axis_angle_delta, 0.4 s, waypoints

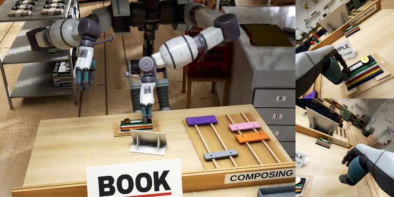R 691 -404 275, 1 0 -100, 90 -44 1, 42, tips 21 27 154, 34 89 155, 9 89 155. L 703 -145 75, 0 0 -100, -100 5 0, 8, tips 16 -38 153, 28 -78 155, 9 -55 87. Base. Camera 2137 -360 1022, -85 14 -50, 17 99 -2

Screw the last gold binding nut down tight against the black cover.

right position: 0.0 0.0 0.0; rotation: 0.90 -0.42 -0.13 0.4; gripper: 4.2; thumb: 0.0 0.0 0.0; index: 0.0 0.0 0.0; middle: 0.0 0.0 0.0
left position: 0.0 0.0 -0.1; rotation: 0.67 -0.21 0.71 0.7; gripper: 0.0; thumb: -0.2 -2.1 -0.3; index: 0.4 1.9 -0.5; middle: 0.0 0.0 0.0
base: 0.0 0.1 0.0
